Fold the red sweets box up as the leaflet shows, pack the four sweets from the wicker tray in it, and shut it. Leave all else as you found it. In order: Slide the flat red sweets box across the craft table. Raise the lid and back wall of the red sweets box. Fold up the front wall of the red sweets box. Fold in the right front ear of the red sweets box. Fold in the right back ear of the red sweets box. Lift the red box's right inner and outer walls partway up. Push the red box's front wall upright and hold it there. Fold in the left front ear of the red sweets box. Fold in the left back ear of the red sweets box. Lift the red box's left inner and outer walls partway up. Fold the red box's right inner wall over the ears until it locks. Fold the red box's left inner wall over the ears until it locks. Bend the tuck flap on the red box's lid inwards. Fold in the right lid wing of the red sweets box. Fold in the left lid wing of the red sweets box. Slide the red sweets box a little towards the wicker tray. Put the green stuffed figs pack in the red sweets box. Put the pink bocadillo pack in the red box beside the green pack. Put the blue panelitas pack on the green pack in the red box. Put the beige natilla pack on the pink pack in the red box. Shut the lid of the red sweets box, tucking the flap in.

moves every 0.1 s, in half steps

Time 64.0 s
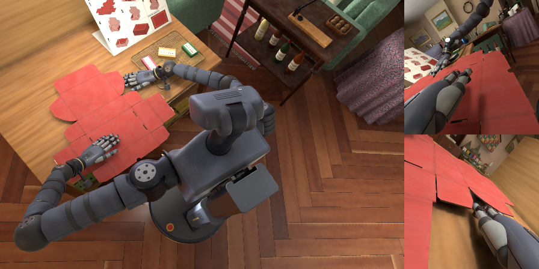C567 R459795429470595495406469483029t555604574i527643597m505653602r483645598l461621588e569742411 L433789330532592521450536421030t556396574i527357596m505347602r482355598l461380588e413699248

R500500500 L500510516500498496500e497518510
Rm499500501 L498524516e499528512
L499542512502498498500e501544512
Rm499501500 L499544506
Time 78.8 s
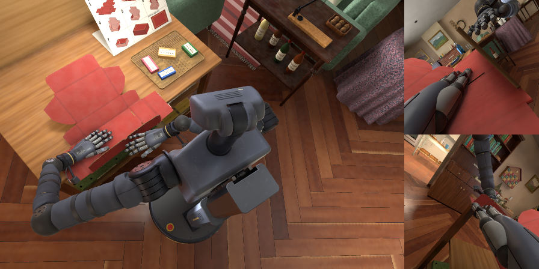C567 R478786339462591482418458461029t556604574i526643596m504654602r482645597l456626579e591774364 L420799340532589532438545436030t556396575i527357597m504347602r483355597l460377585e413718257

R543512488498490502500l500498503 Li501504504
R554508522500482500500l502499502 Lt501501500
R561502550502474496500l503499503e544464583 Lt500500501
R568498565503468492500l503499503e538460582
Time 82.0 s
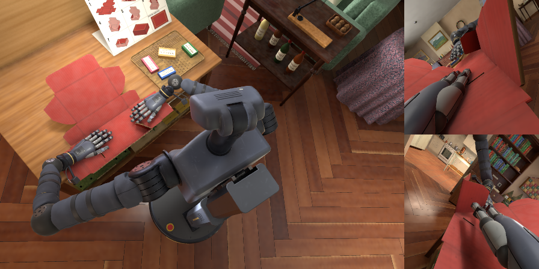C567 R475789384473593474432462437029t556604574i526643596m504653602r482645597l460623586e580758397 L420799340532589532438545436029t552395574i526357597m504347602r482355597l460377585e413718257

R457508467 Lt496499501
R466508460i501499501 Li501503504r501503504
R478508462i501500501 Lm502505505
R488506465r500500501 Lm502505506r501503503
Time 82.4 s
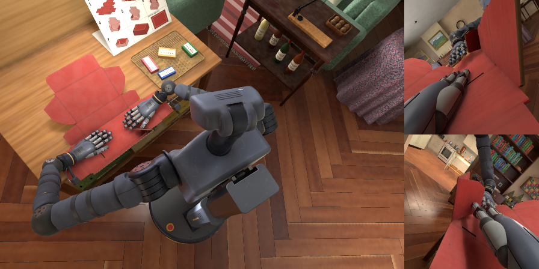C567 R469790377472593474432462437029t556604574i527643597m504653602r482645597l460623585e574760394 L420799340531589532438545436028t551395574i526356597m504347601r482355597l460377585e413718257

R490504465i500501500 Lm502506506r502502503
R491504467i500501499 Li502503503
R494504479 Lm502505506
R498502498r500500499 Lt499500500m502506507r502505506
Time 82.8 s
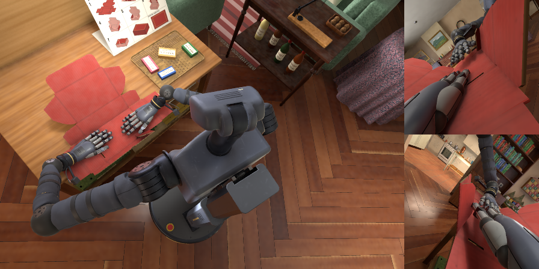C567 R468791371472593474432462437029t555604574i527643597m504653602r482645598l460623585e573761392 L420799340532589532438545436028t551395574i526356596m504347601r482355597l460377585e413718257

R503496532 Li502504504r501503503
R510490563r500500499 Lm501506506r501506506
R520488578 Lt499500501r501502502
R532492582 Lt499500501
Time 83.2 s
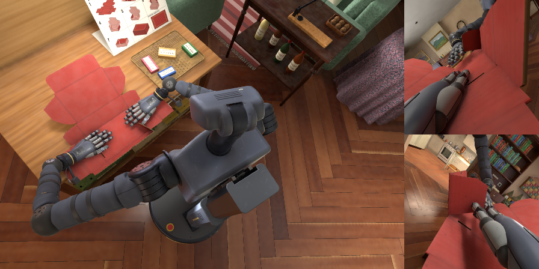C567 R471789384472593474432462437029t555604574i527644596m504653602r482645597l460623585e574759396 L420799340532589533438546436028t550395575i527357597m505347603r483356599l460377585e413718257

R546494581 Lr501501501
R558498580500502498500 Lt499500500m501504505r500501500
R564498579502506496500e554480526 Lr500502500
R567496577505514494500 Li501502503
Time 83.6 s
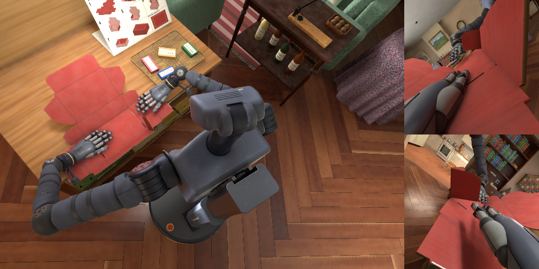C567 R484788401473593477429464439029t555604574i527644596m504653602r482645597l460623585e583755401 L420799340532589533438545436028t549395574i527357597m505346602r483355598l460377585e413718257

R565490575507524489500 Lm501504504r501505503
R555486574510532485500 Lt499500500m501505505r500503502
R511486573510536483500 Lr500503502
R464490575510534483500 Li501504504
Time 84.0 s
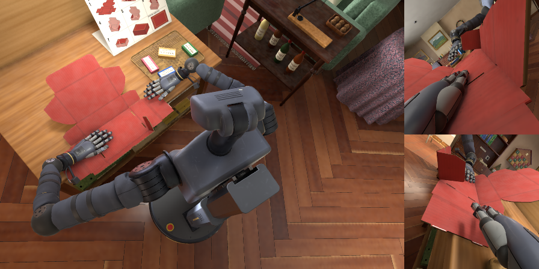C567 R491786418479597488413476456029t555604574i527644596m504653602r482645597l460623585e593750404 L420799340531589532438545436028t548394574i527356597m505346602r483356596l460377585e413718257

R430492571508530485500 Lm501505505r500502502
R421492560507526487500 Lt501500500i501504503r500501501
R423494528505520490500 Li501503503r500502503
R428496497503512494500 Lr500501502
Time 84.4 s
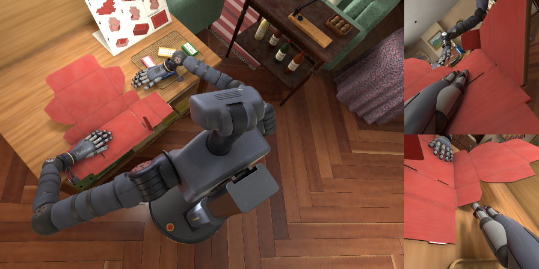C567 R476784428486599495405485471029t555604574i527644596m504653602r482645597l460623585e578746409 L420799340532589532438545436028t549394574i527356596m505346601r483356596l460377585e413718257

R435500471 Li500504504m500505506r500502504
R446500462 Li500503504r500503504
R469500473502500500500 Lr500504505
R489500491 Lr500503504
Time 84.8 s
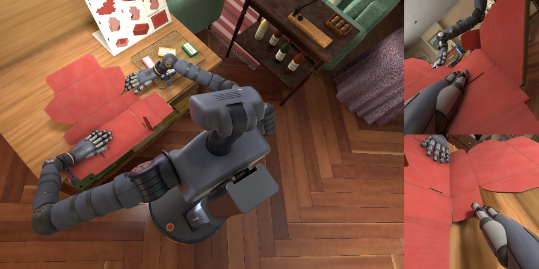C567 R467784422487599496405486472029t555604574i527644596m504653602r482645597l460623585e569746407 L420799340532589532438545436028t549394574i527356596m504346602r482355597l460377585e413718257

Li501504504
Li501503503
Lm501506506r500502503
Li501504504
R504504498498492504500
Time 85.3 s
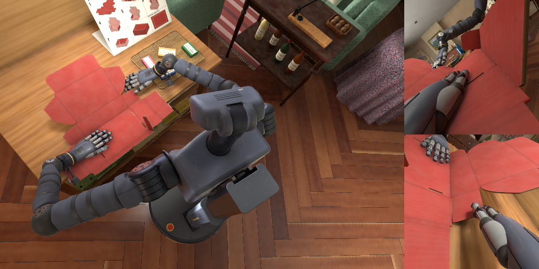C567 R467784422487599496405486472029t555604574i527644596m504653602r482645597l460623585e569746407 L420799340532589532438545436028t549394574i527356596m504347602r482355597l460377585e413718257

R513508493495478512500 Lr500503504
R521512488494470516500 Lr500504504
R528512483494470516500 Lr501505505
R533510473495474512500i501499501
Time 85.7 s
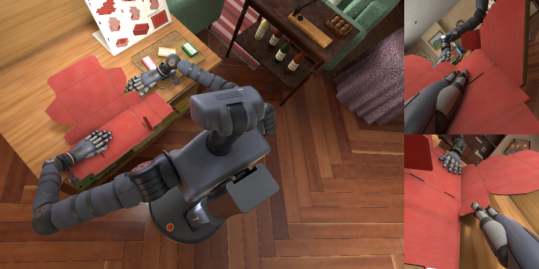C567 R471786419478597489414476456029t555604574i526644596m504653602r482645597l460623585e572749406 L420799340532589532438545436027t549394574i527357597m504347602r482355598l460377585e413718257

R536508461495480508500 Lt500500501r500502502
R533508453493480507500 Lr500502502
R523510450491474511500
R507512446491474511500i503500500 Lt502501500
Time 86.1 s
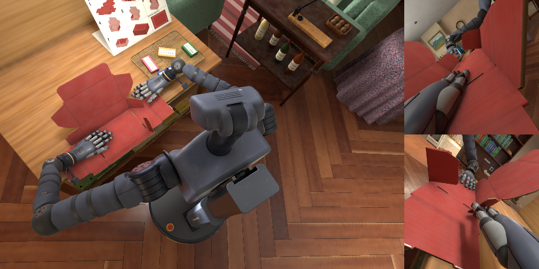C567 R477787410473594481424467444029t555604574i525643598m504653602r482645597l460623585e577752403 L420799340532589532438545436028t550394575i527357597m505347602r483355597l460377585e413718257

R498510443493480507500e497510490 Lt501501500i500504505
R492506441496488504500i503501499 Lt503502500
R486504440i500501499m502501499
R474504443m502501499
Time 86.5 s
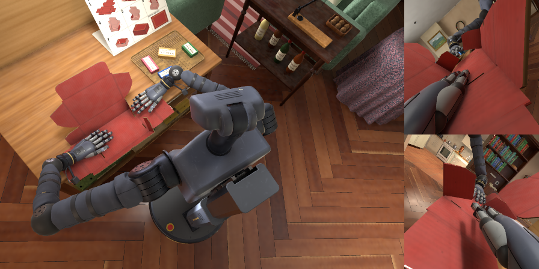C567 R477789399472593474431462438029t555604574i528643597m503653602r482645597l460623585e577755400 L420799340532589532437545436028t550395574i527357597m505347602r483355597l460377585e413718258

R463506448i499500500 Lt502501501
R458506458i499500500m501500500 Lt503501501i500504504
R459506470r500499502 Lt501500501r499503503
R460506482
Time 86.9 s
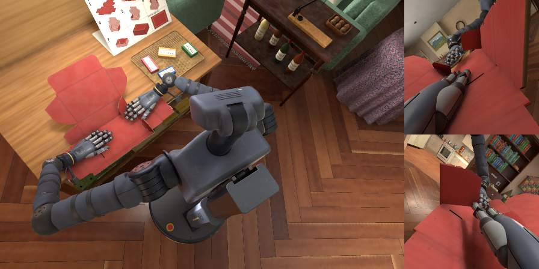C567 R468790388472593474431462438029t556604574i527644597m505654602r482645597l460623585e571757397 L420799340532589532438545436029t552395575i527357597m505347602r483355597l460377585e413718258

R461508490m499500500r500499501 Lt499500500i499504504m500505506
R462510496 Lm500505506
R462508500r500501499 Lt499500500
R470506499 Lt498499500
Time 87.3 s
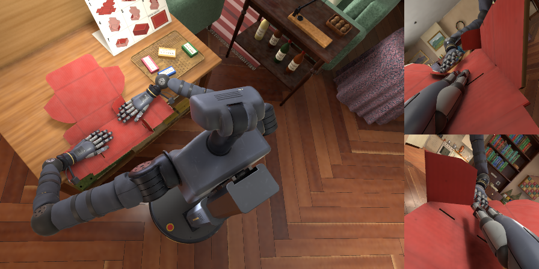C567 R460791386472593474431462438029t556604574i527644597m504654602r482644598l460623585e563756396 L420799340532589532437545436028t550395574i527357597m505346602r482355597l460377585e413718257

Lm500505505
R509500513
R531494531 Lt499500500
R549492547 Lt501501500m500505506
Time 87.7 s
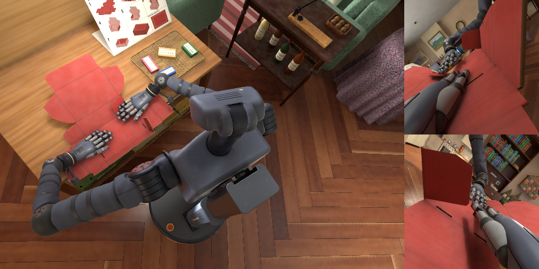C567 R461791389472593475431462438029t556604574i527644597m504654602r482645597l460623585e564756397 L420799340532589532437545436028t550394574i526357597m504347602r482355597l460377585e413718257

R561494556 Li501504505
R566494563 Lt500500501
R568496565 Lm500504504
R570494561 Lt499500500
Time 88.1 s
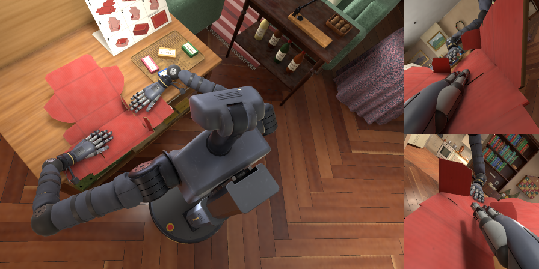C567 R476789402472593475431462438029t556604574i527644597m504654602r482645597l460623585e575755401 L420799340532589532437545436028t551395574i527356597m504346602r482355597l460377585e413718257

R577494554e558484520 Lt501501500i501504504
R584492543 Lm501505506
R590490529 Lt501500500
R571492513 Lt499500500i500504504
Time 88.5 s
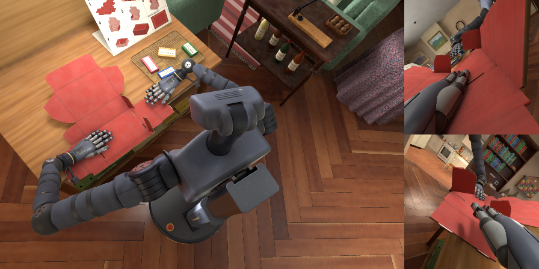C567 R494787411472593475431462438029t556604574i527644597m504654602r482645597l460623585e590752403 L420799340532589532437545436028t550395574i527357597m505346602r483355597l460377585e413718258

R534496505 Lm499504504
hold
Lt500500501
Li500504505m500505505
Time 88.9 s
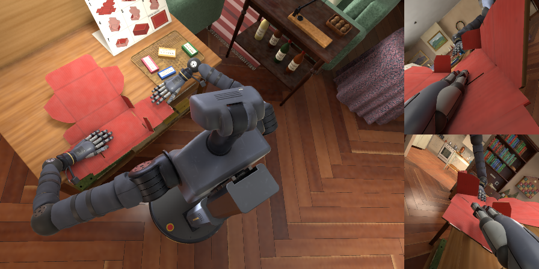C567 R498787412472593475431462438029t556604574i527644597m504654602r482645597l460623585e594752403 L420799340532589532437545436028t549394574i527357597m504346602r483355597l460377585e413718258

hold
Li500504505m500506505
Re489516485 Lt501501500r500503504
Re477534468 Li500504504m500506506
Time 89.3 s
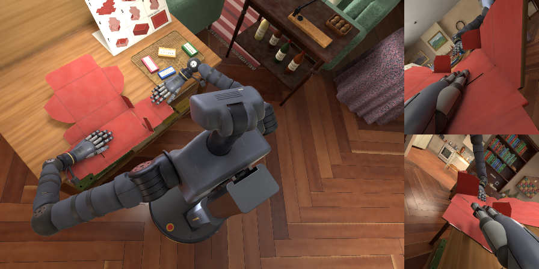C567 R498786412472593475431462438029t556604574i527644597m504654602r482645597l460623585e593753402 L420799340532589532437545436028t550394574i527356597m504347601r482355597l460377585e413718257

Re468542459 Li500503504m500504505
Re464540458 Lt501500500
Re458536458 Lt500500501m500505506r499502503
Re454532457 Li500507507m500506507
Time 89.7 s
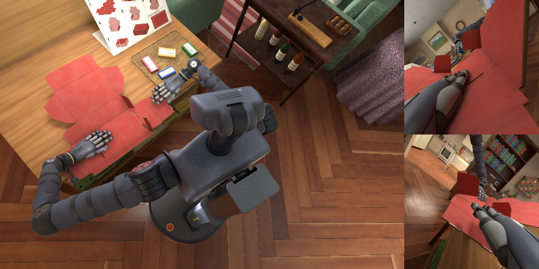C567 R498787412472592474431462438029t556604574i527644597m504654602r482645597l460623585e585761393 L420799340532589532437545436028t550394574i527356597m504347602r482355597l460377585e413718257

Re452528457 Li500507507m500506506
Re448524459 Li500506506r500505506
Re451516465 Lt501500500i500503503
Lm500505506r500502502
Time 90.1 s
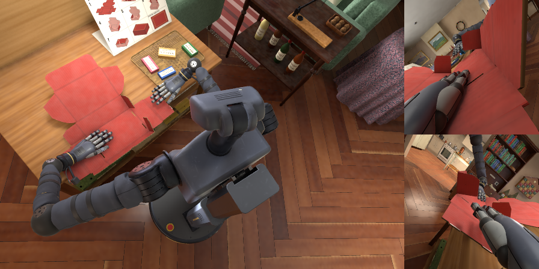C567 R498787411472592474431462438029t556604574i527644597m504654602r482645597l460623585e575767384 L420799340532589533438546437027t550395575i526357597m504347602r482356599l460377585e413718257

Lt502501500m500506506r500506506
Lt502501500m500505506r500502501
Lt503502500
Lt501501500i500503502r500501500
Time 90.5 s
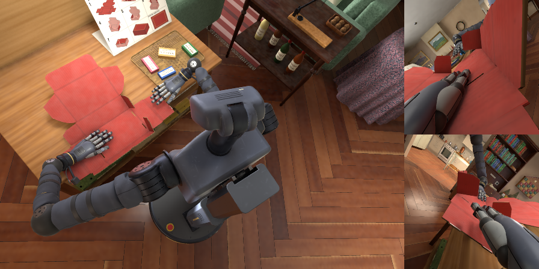C567 R498787411472593474431462438029t556604574i527644597m504654602r482645597l460623585e574767383 L420799340532589533437546437028t552395574i527357597m504347603r483356599l460377585e413718257

R515502493500504500500 Lt502501500r500501500
R553508473498512504500e572520467 Lr499501500
R583512458497518506500 Li500502502m500505505r499501499
R593514451495520506500 Lt501500500i500501502r499501499
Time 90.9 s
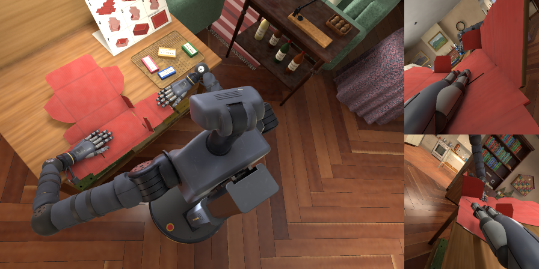C567 R506788408469592476428461442029t556604574i527644597m504654602r482645597l460623585e587770376 L420799340532589533437546437028t552395574i527357597m505347603r483356598l460377585e413718257

R591512451495520506500 Lt500499500r499501499
R589514453495522506500 Li500502503m499504505r499501498
R585520454495522506500 Lt498500500i500503504r499504502
R579536456495522506500e561496396 Lt498500500r499502499
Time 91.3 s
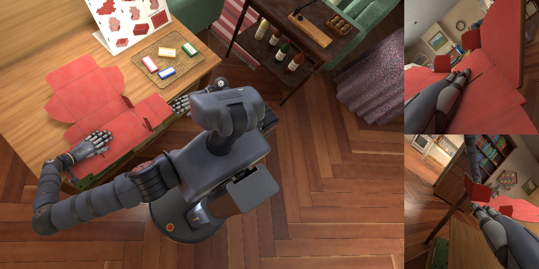C567 R527791396460589479421455457029t556604574i527644597m504654602r482645597l460623585e606772356 L420799340532589532438545436029t553395574i526356596m504346602r482355597l460377585e413718257

R560556460495524506500 Lt499501501m500506506r500500498
R531578467495524506500 Lt499500501
R498580480498526504500e499496432 Li500503503r500499498
R467554491498534502500e497496447 Lm500505505r501501503
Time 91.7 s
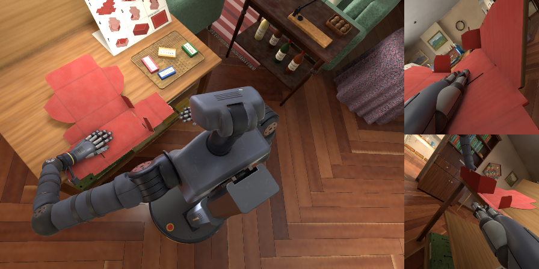C567 R535805389453587485417450474029t556604574i527644597m504654602r482645597l460623585e610771337 L420799340532589532437545436028t551395574i527356596m504346602r482355595l460377585e413718257

R446524497500538502500e504492460
R438506500500538500500e507492471 Lt500501501i501504504
R449490503500532500500e508494481 Lr500501502
R474470503
